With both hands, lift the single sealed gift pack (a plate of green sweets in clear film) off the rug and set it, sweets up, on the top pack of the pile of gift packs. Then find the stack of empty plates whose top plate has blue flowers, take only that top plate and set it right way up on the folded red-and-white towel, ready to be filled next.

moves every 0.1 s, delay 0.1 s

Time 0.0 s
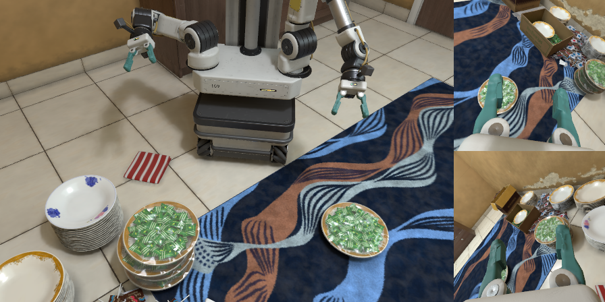C544 R434639486506529404407537505072e425658606 L588662455484556419402502520072e564585549

hold
R500502500 L500503500
R500509500e500509500 L500509500e500509500
R500516500e500517500 L500517500e499518501
R500519500e499521499 L500520500e499523502
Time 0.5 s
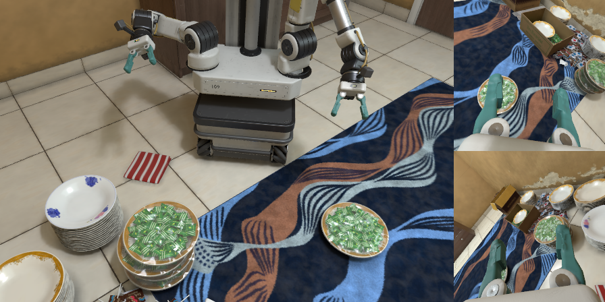C544 R434643486506529404407537505072e425661607 L588666455484556419402502520072e564588549

R500515500e499517499 L500515500e499518501
R501508500 Le500509501
L500502500
hold
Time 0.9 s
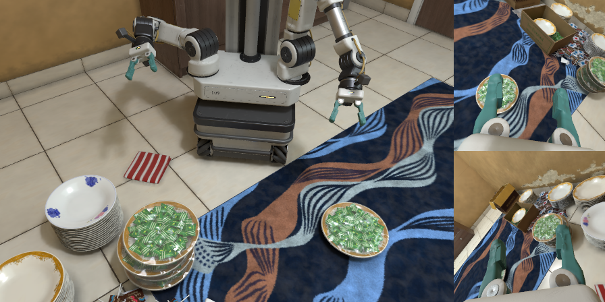C544 R434647486506529404407537505072e425666606 L588669455485556419402502520072e564592550

hold
L501500500
L501500500500500500466
L502504499500498502500
L504510498500496505500
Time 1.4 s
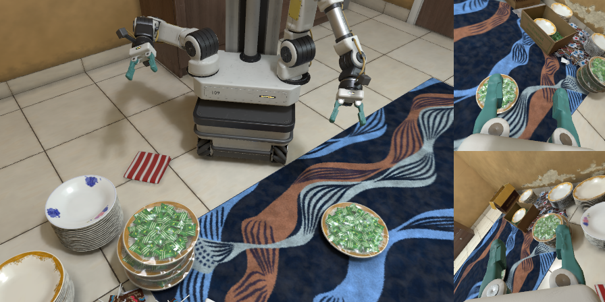C544 R434647486506529404407537505072e425666606 L588670455485556419402502520072e564592549

L508518497500492509500
L512524495499490512500
L515529494499488514500
L516531493499487515500
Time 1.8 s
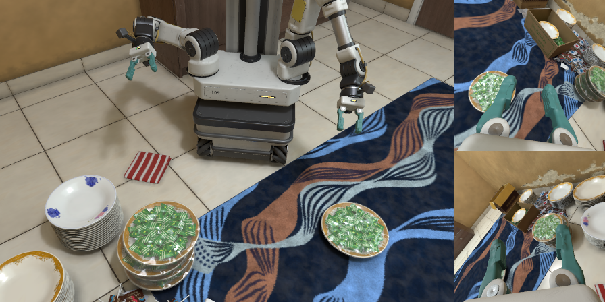C544 R434647486506529404407537505072e425666606 L592677453486554417401489510038e568592543

L516533493500486515500
L516533493500486515500
L516533493500486515500
L516532493499486516500
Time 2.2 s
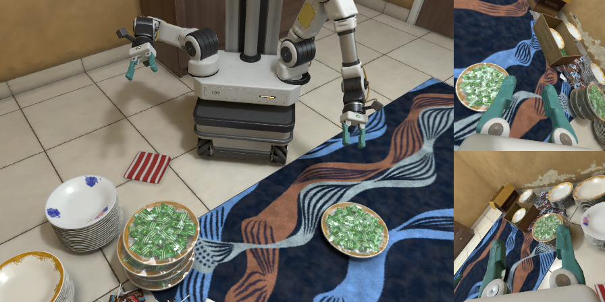C544 R434647486506529404407537505072e425666606 L598691450491551414406467490038e579598527

L514532494499486516500
L512532495499486516500
L509532496499486515500
L507532497499486515500e521523479
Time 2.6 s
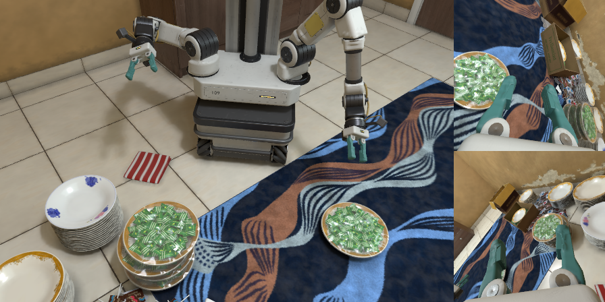C544 R434647486506529404407537505072e425666606 L603704447497549413418448474038e587606515

L504532499500486515500
L503532501500486516500
L501532504499487516500
L502533506499487516500
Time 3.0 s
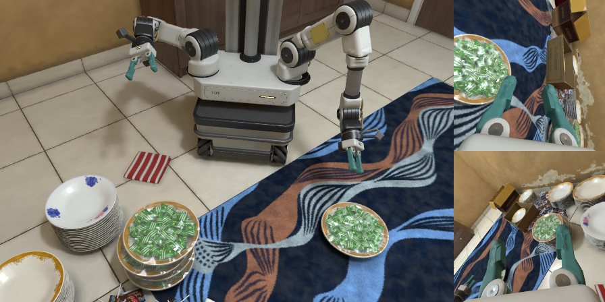C544 R434647486506529404407537505072e425666606 L604715447502548413435434462038e593613510

L501533508499486515500
L501532509500486515500
L502532511500486515500
L502532513500487516500e520529495
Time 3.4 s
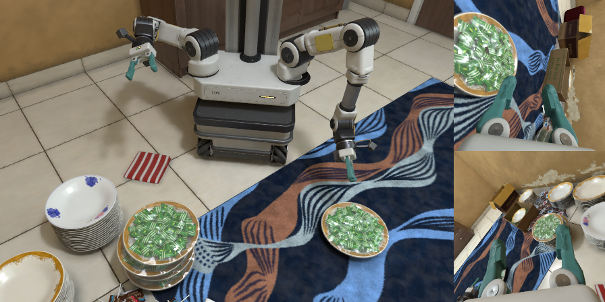C544 R434647486506529404407537505072e425666606 L605728450508549413457423453038e599623504

L502533514499487516500e521531497
L502532514499487515500e520532499
L501532514500487515500e518531500
L501530513500487514500
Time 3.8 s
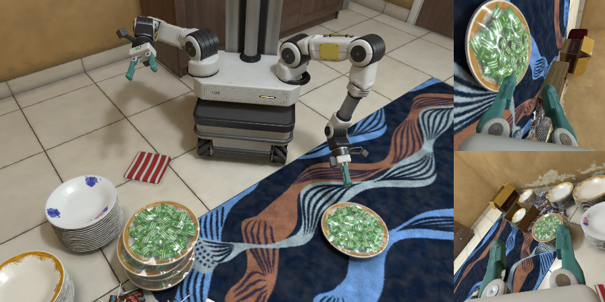C544 R434647486506529404407537505072e425666606 L606741455513550414483416449038e607635502

L502527512500488513500
L501523510500490511500
L501518508500493509500
L501514506500495507500
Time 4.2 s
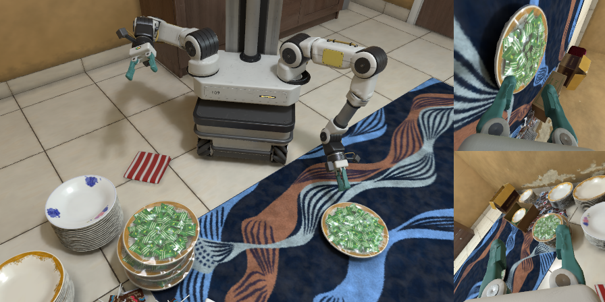C544 R434647486506529404407537505072e425666606 L606751460517552416505415448038e612646503

L501508504500496504500
L500503501500498502500
hold
hold
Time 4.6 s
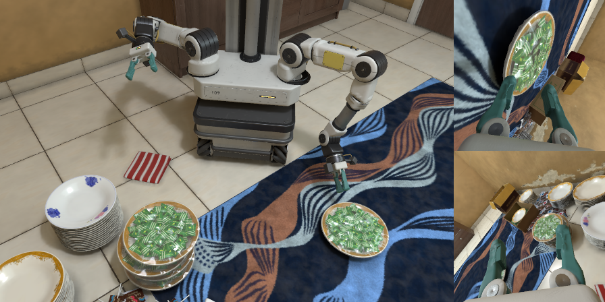C544 R434647486506529404407537505072e425666606 L607754461518553417511415448038e614650503

L500502500499500499500
L499513501492500498500
Re500500499 L499525502486500497500e507551503
L499532501483500497500e505562506
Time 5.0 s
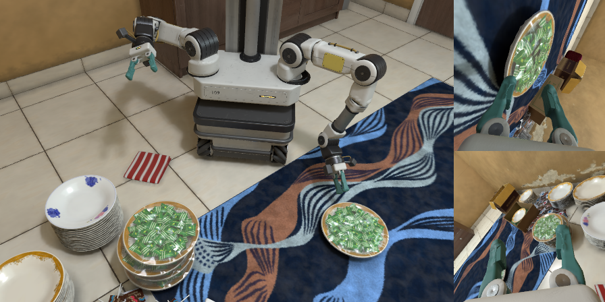C544 R434647486506529404407537505072e425666606 L606759461519545413510411456038e615658503

L500530498483500496500e499558506
L501523491487500497500e495544504
L503516485492500498500
L504509479496500499500
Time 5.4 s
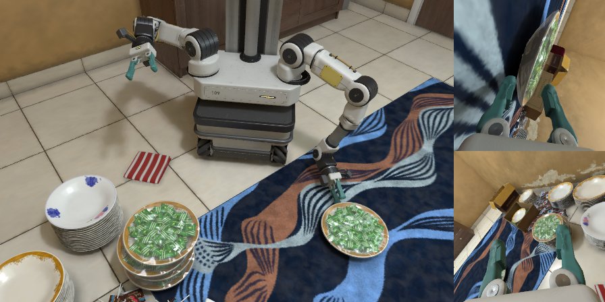C544 R434647486506529404407537505072e425666606 L607768459520530407506404471038e614674505

L505504478
L504501480
L503500485
L502500491
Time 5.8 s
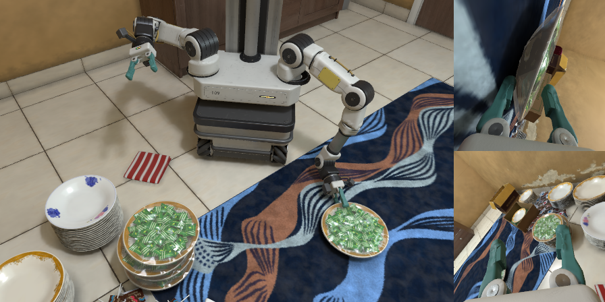C544 R434647486506529404407537505072e425666606 L608769451520527406506404473038e612678504

hold
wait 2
L500500499500500500462
hold
hold
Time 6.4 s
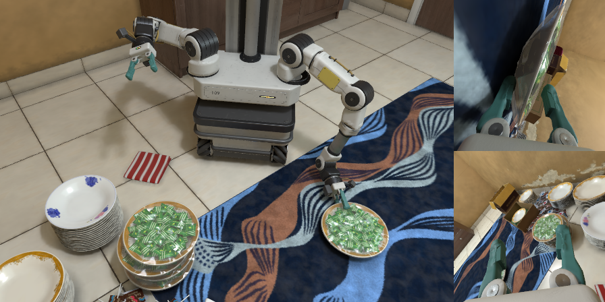C544 R434647486506529404407537505072e425666606 L609769449520528406506404473038e612678503

hold
hold
hold
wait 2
L499499506
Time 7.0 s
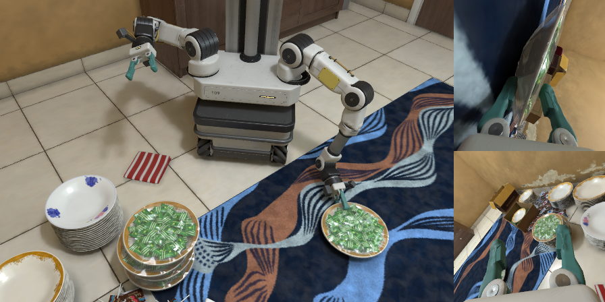C544 R434647486506529404407537506072e425666606 L609770449520528406506404473030e611678503

L497499513
L496499522
L495499527e507501508
L494499533
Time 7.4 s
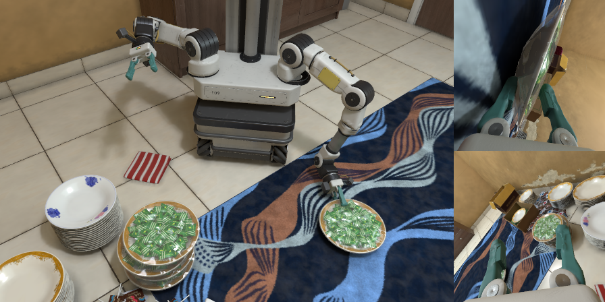C544 R434647486506529404407537506072e425666606 L607770456520527406506404473030e613678505

L493499538500502500500
L495500545500504500500
L498500548500507501500
L503500550501510501500e508504512
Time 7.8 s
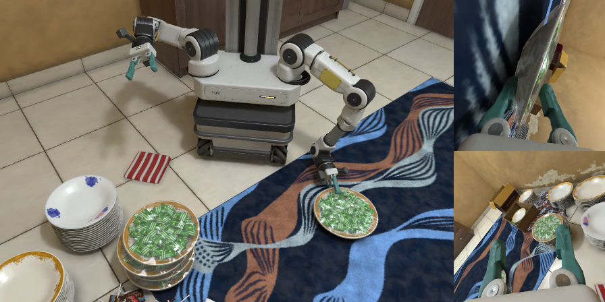C544 R434647486506529404407537505072e425666606 L605770470516527405505404473030e615679507

L508499549501512500500e508504513
L513500548500515500500e507505513
L516500544500517500500e505506511
L519500537501518500500
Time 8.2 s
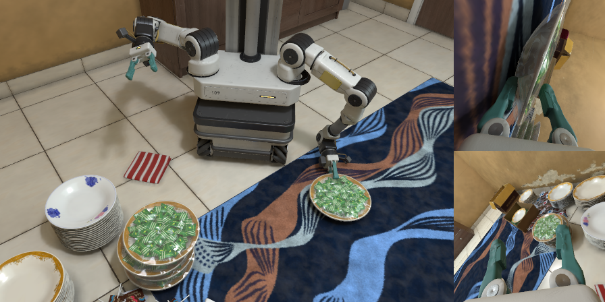C544 R434647486506529404407537505072e425666606 L609769489500527404500404473029e617681512

L521499529501518500500
L522500521501518500500
L522500514500518500500
L521500506501518500500
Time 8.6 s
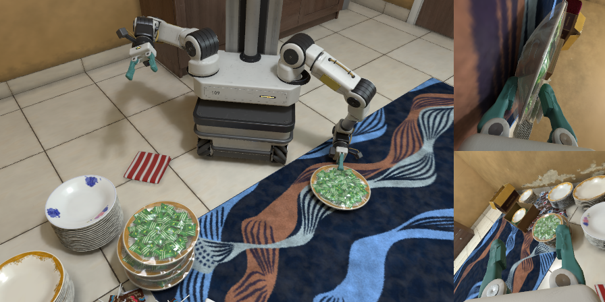C544 R434647486506529404407537505072e425666606 L617770500473527408493404474029e619684516

L518499499501518499500
L515499490500518499500
L510500484500518500500
L505499477500518499500
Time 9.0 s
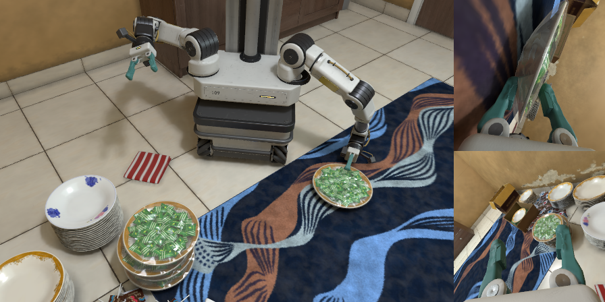C544 R434647486506529404407537505072e425666606 L623770497451527417487404476029e618687516

L500499472500517499500
L494500465499518499500
L488500461499518500500
L481499459500516499500
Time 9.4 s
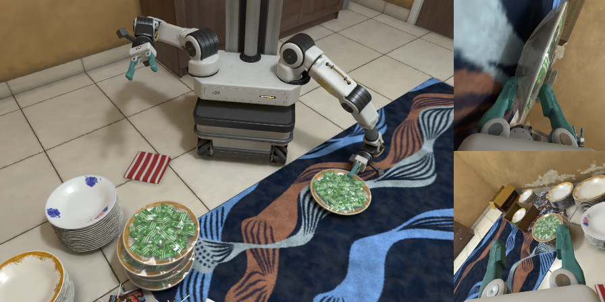C544 R434647486506529404407537505072e425666606 L622770485432527432481404480029e614689513

L474499459500515499500
L469499460499513499500
L466500463499511500500
L465500467499508500500
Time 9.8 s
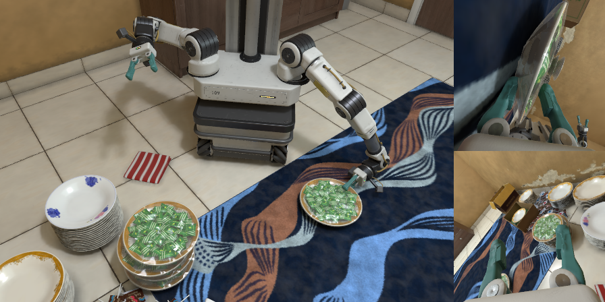C544 R434647486506529404407537506072e425666606 L612770471422528444478404483029e609690507

L465500471499505500500
L466499475
L468499479
L474500483
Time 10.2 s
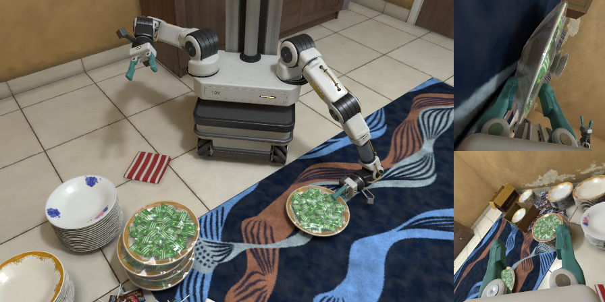C544 R434647486506529404407537506072e425666606 L599770461419528449476404485029e602688500

L478500486
L483500490
L487499492
L493499496
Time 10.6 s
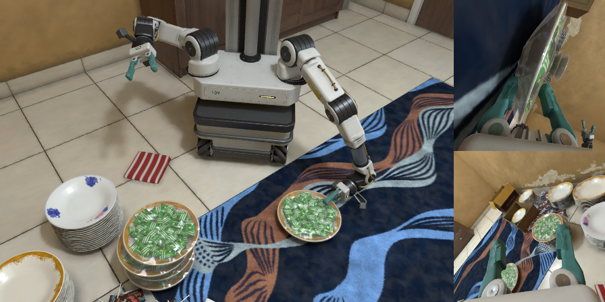C544 R434647486506529404407537506072e425666606 L590770455419528449476404485029e597686495

L497500498
hold
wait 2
R500501499500499501500
R502504495501498503500
